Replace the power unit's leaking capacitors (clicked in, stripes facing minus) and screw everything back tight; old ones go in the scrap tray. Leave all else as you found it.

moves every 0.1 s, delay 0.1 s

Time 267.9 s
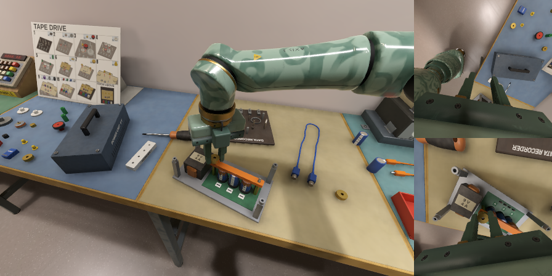C543 R506590316500600500597500526022e574523295 L410539303500600500500500600035e374513248 E500543

R501499500501444501500
R501499500501443501500
R501499500500443500500
R501499500500444499500
R501499500501444500500
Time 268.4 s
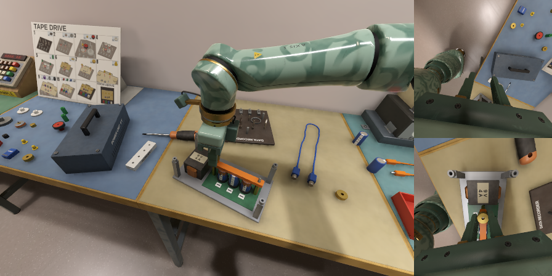C543 R506590316499600500528500596022e574521294 L410539303501600500500500600035e374513248 E500543

R501499500501443500500
R501499500501443500500
R501499500501444500500
R501499501501444500500
R500499500501443500500
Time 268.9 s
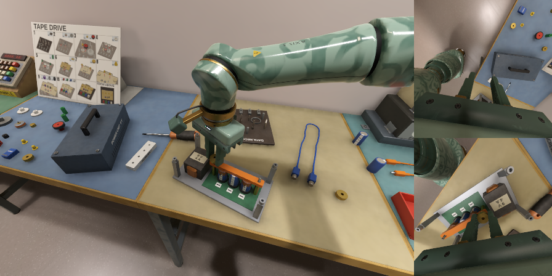C543 R506590316499600500426500567022e573519293 L410539303501600500500500600035e374513248 E500543

R500499500501443499500
R501500500501446499500
R501500500500455500500
R500499500500467500500
R500498500500482500500
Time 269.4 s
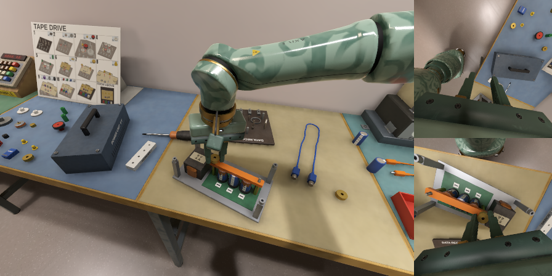C543 R506590316500600500402500478022e573517293 L410539303501600500500500600035e374513248 E500543

R500497500
R500497500
hold
hold
R500494500500500500490
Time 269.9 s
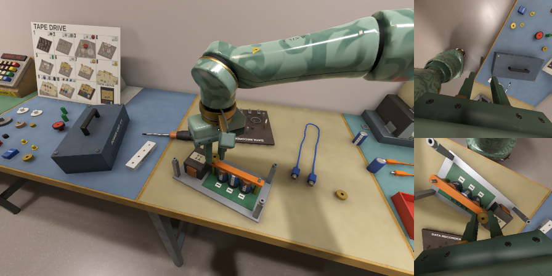C543 R506589316500600500407500463022e573517293 L410539303500600500500500600035e374513248 E500543

R500487500
R501478500
R504473500500503500500
R516476504500516500500
R530484509500530500500
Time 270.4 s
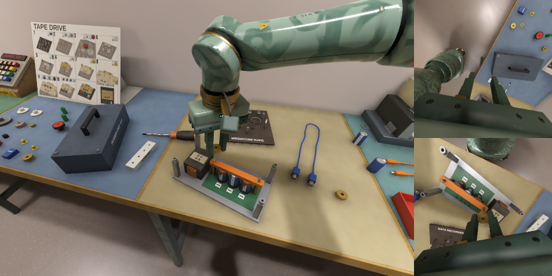C543 R506582316500600500407500464022e573512291 L410539303501600500500500600035e374513248 E500543

R539493513500539500500
R542499514500542500500
R542502513499542500500
R542502513499542500500
R542503514500543500500
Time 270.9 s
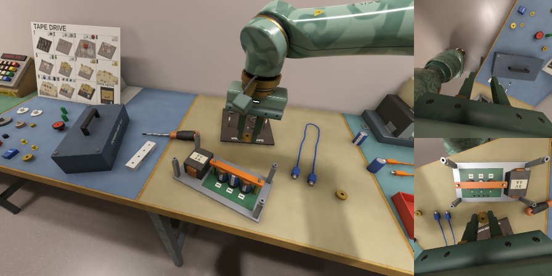C543 R525578323499600500404499529022e588512287 L410539303501600500500500600035e374513248 E500543

R542503514500543499500
R542503514500542499500
R541506514500541500500
R536519512500537500500
R530534510500531500500
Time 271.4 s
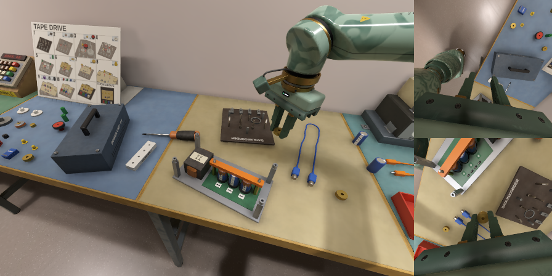C543 R549581331499600500458500591022e601515282 L410539303501600500500500600035e374513248 E500543

R518545506500518500500
R507548502500507500500
R501541500e499518506
R499530500
R499518500
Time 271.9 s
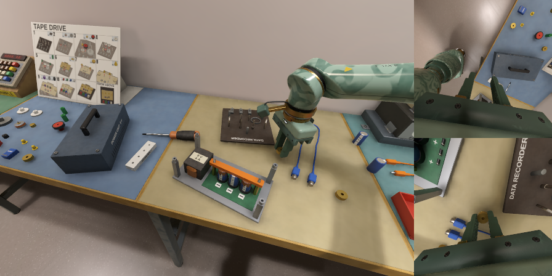C543 R555603333500600499479500598022e605527283 L410539303500600500500500600035e374513248 E500543

R500511499501500500514
R500504500
R500501499500500500500
hold
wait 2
R500492499
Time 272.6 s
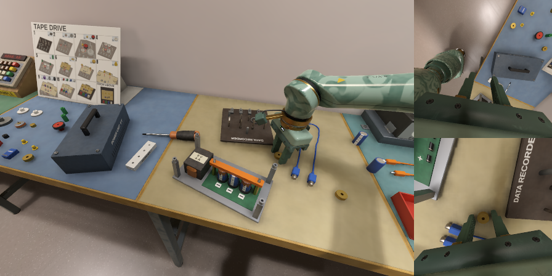C543 R555607333500600500479500598036e604529284 L410539303500600500500500600035e374513248 E500543

R500483499
R500470499
R499459499
R495451496500502500500
R489451492500506500496
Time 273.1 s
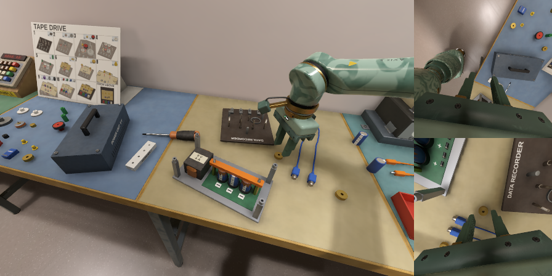C543 R555596333500600500479500598036e605524282 L410539303500600500500500600035e374513248 E500543

R476463483499514500500
R464479476499520500500
R457491471499524500500
R455497470500526500500
R454500469500526500500
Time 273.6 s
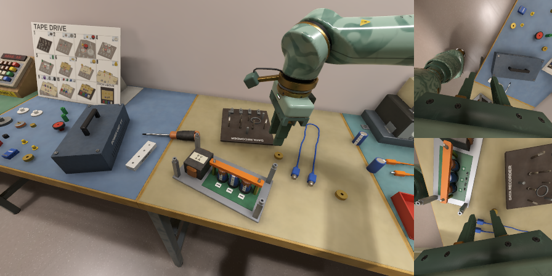C543 R541580324500600500506500600032e600515282 L410539303500600500500500600035e374513248 E500543

R455501470499525500500
R460505474499523500500
R468508479500519500500
R482511487500511501500
R494510495
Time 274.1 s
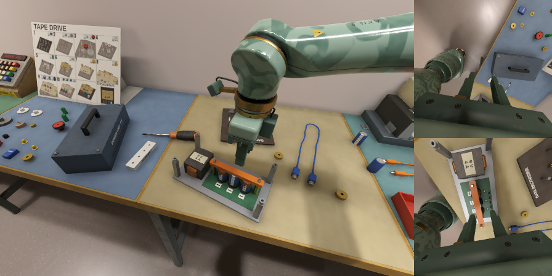C543 R520582310501600500547500589032e588515288 L410539303500600500500500600035e374513248 E500543

R500507500
hold
hold
hold
R501504499
